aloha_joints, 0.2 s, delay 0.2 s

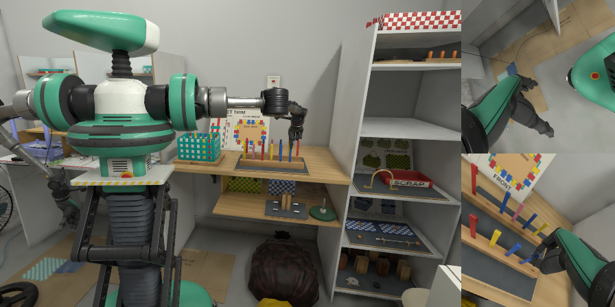R joints 45 91 -55 65 111 -42 -23, 437 -693 933, 0 0 -100, 98 -20 0, 0, tips 15 38 124, 17 55 125, 6 44 68, -10 40 60, -21 39 55. L joints 57 84 -125 113 -159 30 -106, 146 365 639, -50 2 -87, -87 0 50, 96, tips 15 12 123, 21 -106 124, 4 -106 125, -13 -107 122, -28 -104 102. Torso joints 279. Base. Camera -808 -331 1281, 95 -3 -30, -3 -100 0
[1.000, 1.459, -2.179, 1.980, -2.768, 0.531, -1.845, 1.00, 0.015, 0.012, 0.123, 0.021, -0.106, 0.124, 0.004, -0.106, 0.125, -0.013, -0.107, 0.122, -0.028, -0.104, 0.102, 0.788, 1.592, -0.952, 1.127, 1.931, -0.738, -0.393, 0.00, 0.015, 0.038, 0.124, 0.017, 0.055, 0.125, 0.006, 0.044, 0.068, -0.010, 0.040, 0.060, -0.021, 0.039, 0.055, 0.279, 0.000, 0.000, 0.000]

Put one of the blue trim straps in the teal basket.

[1.000, 1.459, -2.179, 1.980, -2.768, 0.530, -1.845, 1.00, 0.015, 0.012, 0.123, 0.021, -0.106, 0.124, 0.004, -0.106, 0.125, -0.013, -0.107, 0.122, -0.028, -0.104, 0.102, 0.828, 1.625, -0.892, 1.153, 1.876, -0.831, -0.349, 0.00, 0.016, 0.049, 0.120, 0.018, 0.046, 0.121, 0.006, 0.044, 0.065, -0.009, 0.041, 0.058, -0.021, 0.039, 0.052, 0.279, 0.000, 0.000, 0.000]
